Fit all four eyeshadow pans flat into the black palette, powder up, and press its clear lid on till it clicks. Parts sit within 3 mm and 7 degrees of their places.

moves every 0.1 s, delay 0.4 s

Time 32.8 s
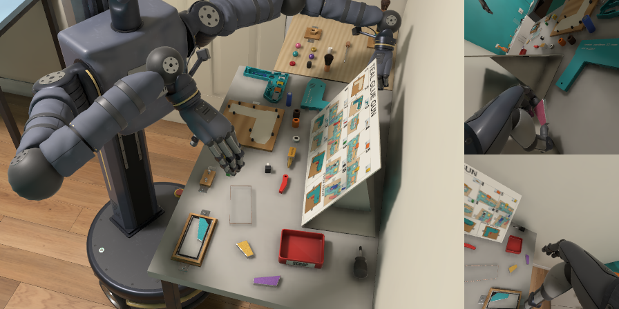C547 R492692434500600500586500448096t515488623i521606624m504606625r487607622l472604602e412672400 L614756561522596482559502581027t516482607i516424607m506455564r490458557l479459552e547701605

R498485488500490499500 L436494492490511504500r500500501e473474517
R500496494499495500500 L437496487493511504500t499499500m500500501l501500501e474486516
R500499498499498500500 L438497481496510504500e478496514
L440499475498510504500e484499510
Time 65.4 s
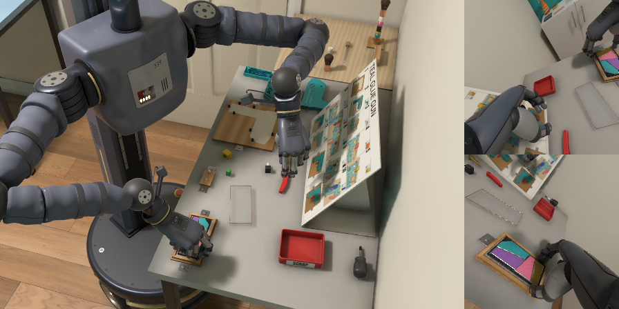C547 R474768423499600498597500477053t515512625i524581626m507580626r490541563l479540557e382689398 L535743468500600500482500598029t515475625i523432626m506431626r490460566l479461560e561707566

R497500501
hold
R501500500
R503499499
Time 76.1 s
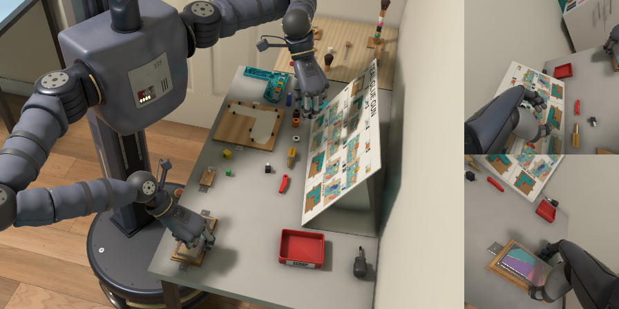C547 R475769429500600500596500472058t515509625i524582626m506582625r490543556l478542551e385693398 L548720498500600500463500593029t515475625i523432626m506431626r490460566l479461560e553695597

R500489500r500498504l500498504
R500487500r500497504l501499506
Rr500499505
Rl501499504
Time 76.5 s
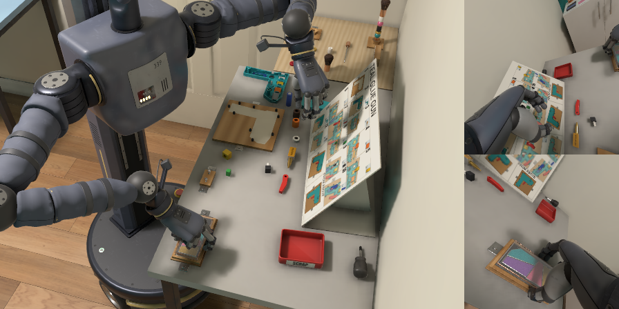C547 R475769430500600500596500472065t515506625i524586626m506586625r490543556l478542551e385693398 L548720498500600500463500593029t515475625i523432626m506431626r490460566l479461560e553695597

Rr500501503l500500502
Rr500500502l500500501
R500499502t500508500i500492500m500492500r500500501
R501499506t500511500i500489500m500488500
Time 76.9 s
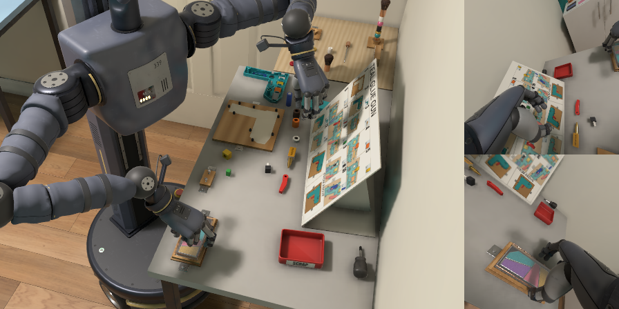C547 R475765430500600500596500472065t515507625i524586626m506587625r490540562l479540557e385692398 L548720498500600500463500593029t515475625i523432626m506431626r490460566l479461560e553695597

R502499508t500511500i500489500m500488500
R502500508t500510500i500495500m500495500
R501500506t500503500i500495500m500495500
R500499505t500503500
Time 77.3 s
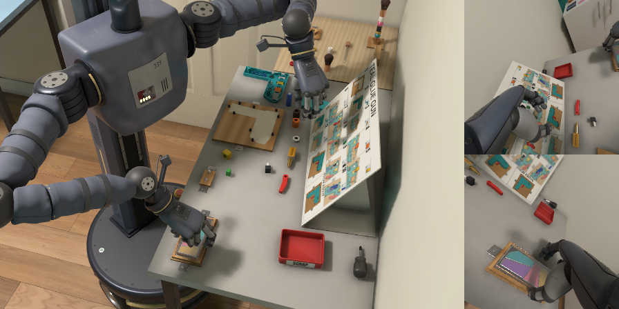C547 R475765430500600500596500472065t515507625i524586626m506587625r490540566l479539559e385692398 L548720498500600500463500593029t515475625i523432626m506431626r490460566l479461560e553695597

R500499504m500498500
R501500504t500508498i500496499m500497499r500500499l500500499
R501501503t500502500i500499500m500499500r499500500l501500500
R500503502r500500501
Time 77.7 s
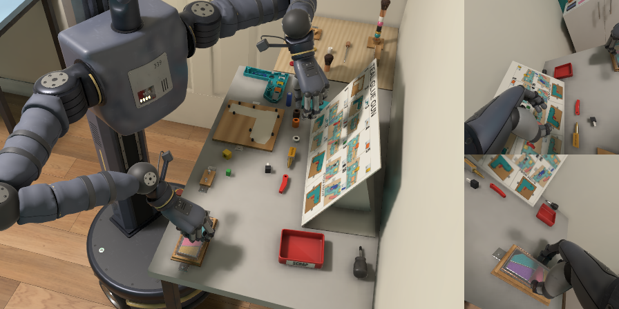C547 R476765433500600500596500472039t515520625i524574626m506574625r490540566l479539559e387692397 L548720498500600500463500593029t515475625i523432626m506431626r490460566l479461560e553695597

R500505500r500500501l500500501
R500507500t500499500i500501500m500501500
R500508500
R499511500 L500500500
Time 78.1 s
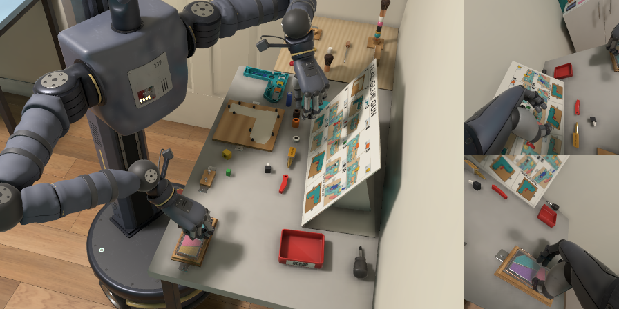C547 R476765434500600500596500472031t515524624i524570625m506571625r490540565l479539559e388692397 L548720498500600500463500593029t515475625i523432626m506431626r490460566l479461560e553695597

R499512499
R499511499500500501500
hold
Ri501502500
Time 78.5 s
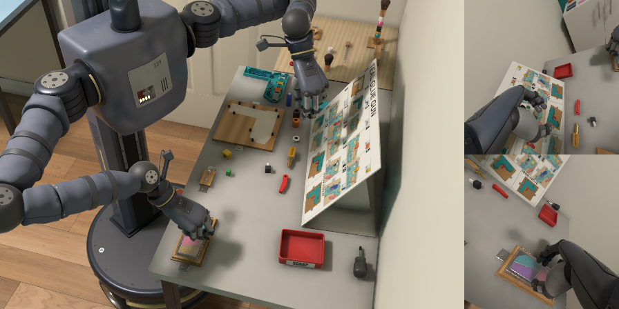C547 R476766435500600500596500472033t514522624i523570625m506571625r490540566l478539560e389693397 L547720498500600500463500593029t515475625i523432626m506431626r490460566l479461560e553695597

Rt501501501
R498509499t502491501i501513501m500511501
R499506499t502480500i500524500m501522500
R499500499t502467499i500532498m501532499
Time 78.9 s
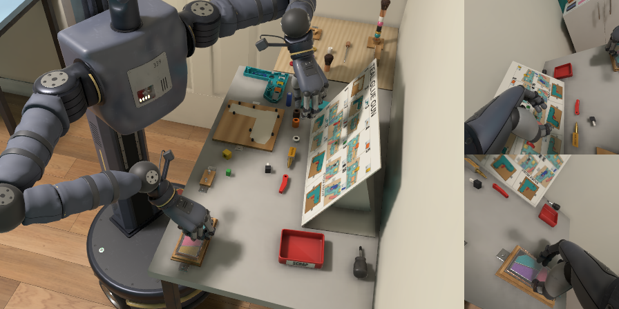C547 R476767435500600500596500472034t514522624i523570625m506571625r490540566l478539560e389693397 L547720499500600500463500593029t515475625i523432626m506431626r490460566l479461560e553695597

R499494499t501470498i500526497m500526498e499493501
R500479500t499489499i500506500m500507500
R500468501t499503500i500496501m499496500
R500462500i500494502m500493501
R500461500i500497501
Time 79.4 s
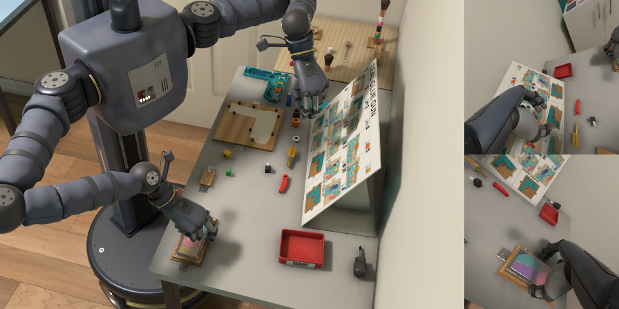C547 R476767435499600500596501472073t516504625i524592625m507592625r490540566l478539560e389694397 L548720498500600500463500593029t515475625i523432626m506431626r490460566l479461560e553695597

R500461500
R500462500t500501500
R500470500e495484503
R500485500e498489502
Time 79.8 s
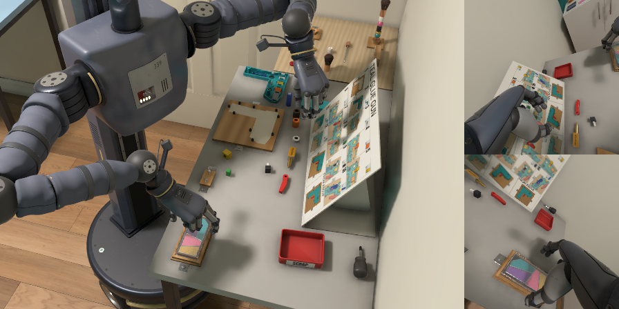C547 R476755435500600500596500472087t515496624i524598625m506598625r490540566l478539560e387686398 L548720498500600500463500593029t515475625i523432626m506431626r490460566l479461560e553695597

hold
hold
hold
hold
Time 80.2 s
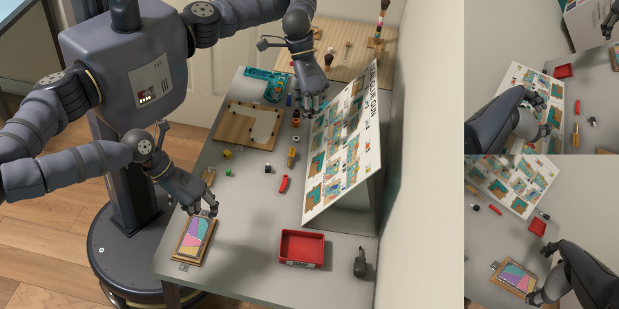C547 R476741434500600500596500472085t515497624i524597626m507596625r490540566l478539560e384679399 L548720498500600500463500593029t515475625i523432626m506431626r490460566l479461560e553695597

hold
hold
hold
hold
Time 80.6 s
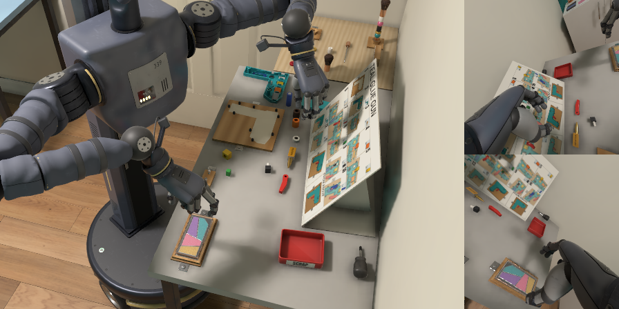C547 R476739434500600500596500472084t515497624i524597626m507596625r490540566l478539560e384678399 L548720498500600500463500593029t515475625i523432626m506431626r490460566l479461560e553695597

hold
hold
hold
hold
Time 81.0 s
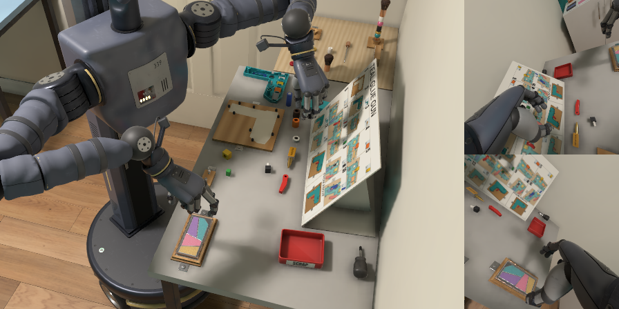C547 R476739434500600500596500472084t515497624i524597626m507596625r490540566l478539560e384678399 L548720498500600500463500593029t515475625i523432626m506431626r490460566l479461560e553695597

done
